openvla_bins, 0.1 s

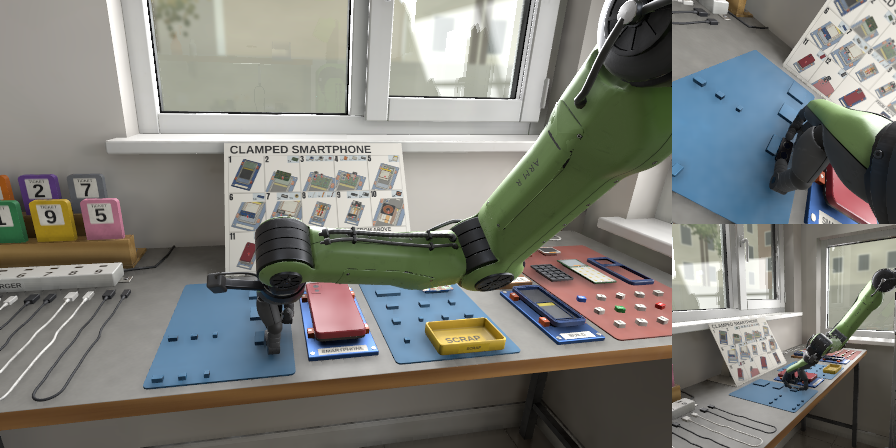R -103 186 625, -2 95 32, -20 -32 93, 20, tips 17 22 107, 17 70 108, 6 44 75, -10 40 66. Base. Camera 375, 2 -95 -32

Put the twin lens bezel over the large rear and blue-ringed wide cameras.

128 128 128 128 128 128 48 128 129 127 128 127 127 128 128 127 127 128 126 128 128 128
